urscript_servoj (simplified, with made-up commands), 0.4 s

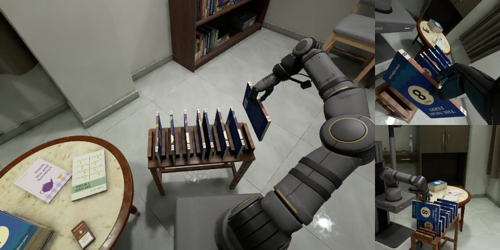R joints 63 58 71 65 -18 93 -98, 484 -137 741, 1 -4 -100, -7 100 -4, 6, tips 12 30 104, 20 48 105, 5 49 105. Torso joints 271. Base. Camera 14 154 1234, 60 -3 -80, -5 -100 0
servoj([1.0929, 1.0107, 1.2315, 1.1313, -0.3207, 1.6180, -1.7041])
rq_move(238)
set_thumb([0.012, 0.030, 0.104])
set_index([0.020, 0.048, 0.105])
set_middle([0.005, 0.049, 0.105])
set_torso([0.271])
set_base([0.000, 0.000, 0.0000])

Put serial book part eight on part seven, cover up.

servoj([0.8260, 0.8548, 1.2047, 1.2205, -0.4652, 1.5430, -1.6009])
rq_move(255)
set_thumb([0.015, 0.052, 0.095])
set_index([0.018, 0.038, 0.100])
set_middle([0.005, 0.040, 0.100])
set_base([0.000, 0.000, -0.0003])
